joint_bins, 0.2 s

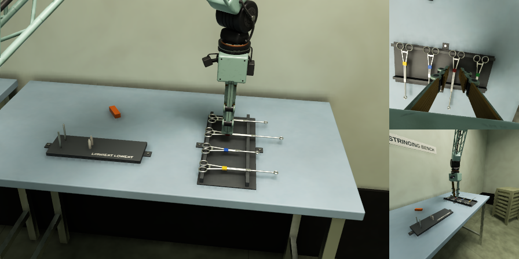R joints 35 53 85 0 42 55, 763 -508 63, 0 0 -100, 100 0 0, 36. Torso joints 156. Camera -389 -515 746, 85 8 -53, 11 -99 3

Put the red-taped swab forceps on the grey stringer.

128 131 128 128 125 128 52 128
